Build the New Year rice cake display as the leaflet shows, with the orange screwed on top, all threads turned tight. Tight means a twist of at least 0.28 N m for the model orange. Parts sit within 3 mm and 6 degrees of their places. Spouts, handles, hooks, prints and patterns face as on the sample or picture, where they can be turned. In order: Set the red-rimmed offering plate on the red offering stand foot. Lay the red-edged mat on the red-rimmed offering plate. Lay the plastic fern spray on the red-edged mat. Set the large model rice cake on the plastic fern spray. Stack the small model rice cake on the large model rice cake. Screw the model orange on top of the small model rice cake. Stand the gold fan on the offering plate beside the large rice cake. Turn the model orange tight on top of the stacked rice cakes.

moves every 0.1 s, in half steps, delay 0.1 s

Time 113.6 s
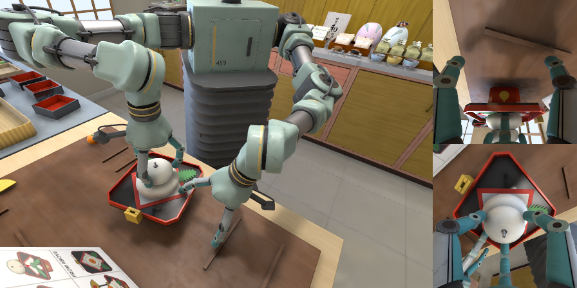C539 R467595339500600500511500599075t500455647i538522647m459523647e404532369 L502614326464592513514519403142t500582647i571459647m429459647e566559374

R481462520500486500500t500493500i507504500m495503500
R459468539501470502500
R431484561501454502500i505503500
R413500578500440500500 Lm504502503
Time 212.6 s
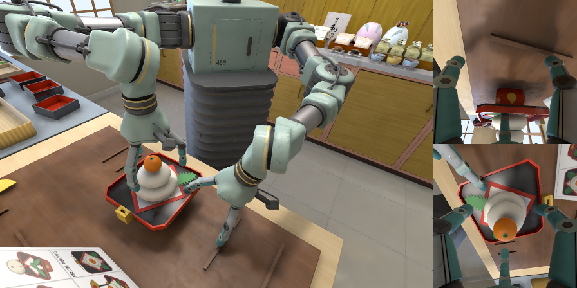C539 R467591337500600500402500479120t500432646i559533646m441534647e404529370 L504615327464592513514519403142t500582647i571459647m429459646e571553373

R502520504
R502522504
R503524501 Lm506503503
R501524502
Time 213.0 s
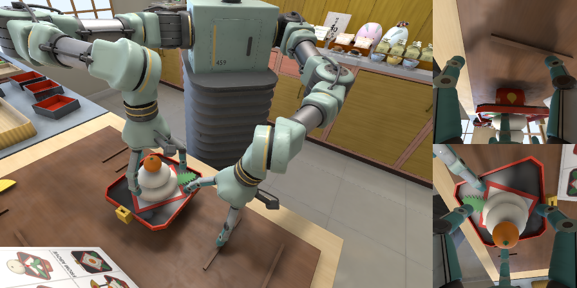C539 R467595337500600500402500479120t500432646i559533646m441534647e404531370 L504615327464592513514519403142t500582647i571459647m429459647e571553373

R501522502
R501522502
R502522504
R502524504
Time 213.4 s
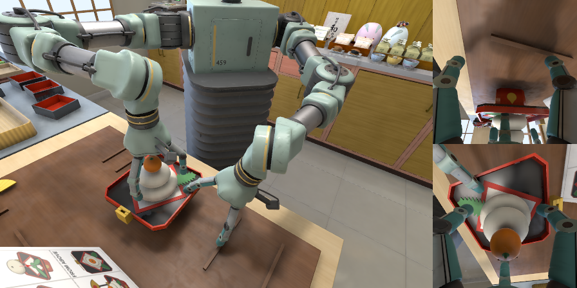C539 R467599337500600500402500479120t500432646i559533646m441534647e404533369 L504615327464592513514519403142t500582647i571459647m429459647e571553373

R503522503
R503520501
R503514501
R501510502 Lm507503502
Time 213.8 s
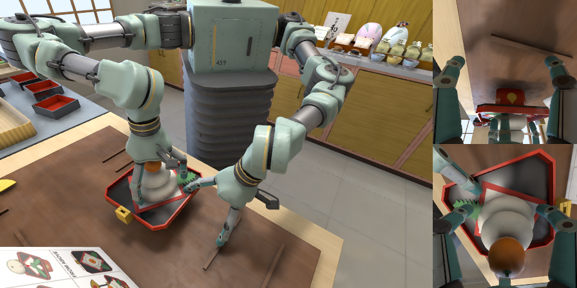C539 R467603337500600500402500479120t500432646i559533646m441534647e404535369 L504615327464592513514519403142t500582647i571459647m429459647e571553373

R501506502
hold
hold
hold
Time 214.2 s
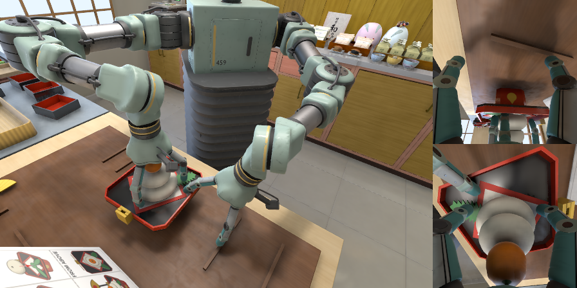C539 R467605337500600500402500479120t500432646i559533646m441534647e404536369 L504615327464592513514519403142t500582647i571459647m429459646e571553373

hold
R502498504t500502500i498499500m502499500
Rt500506500i495498500m504498500
Rm504498500 Lm506503503
Ri495497500m505498500
Ri495497500m505497500
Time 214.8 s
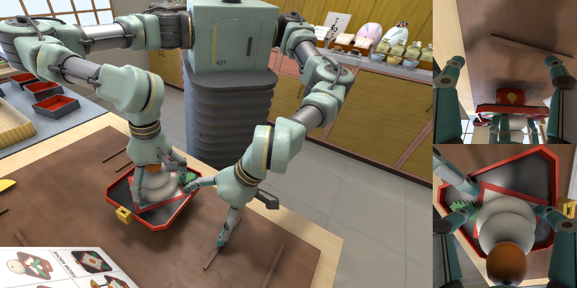C539 R467605337500600500402500479112t500437646i555532646m444532647e404536369 L504615327464592513514519403142t500582647i571459647m429459646e571553373

Rt500501500i495497500
Rt500502500i499500500m504497500
Rt500503500m505497500 Lm506504502
Rt500504500
